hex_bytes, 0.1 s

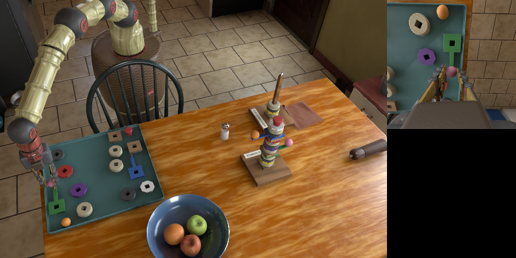R -525 1050 711, 0 100 2, -91 1 -41, 29. Base. Camera 1130, 1 73 68, 100 -1 0

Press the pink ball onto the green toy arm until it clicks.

800800800800800800FE5800800800
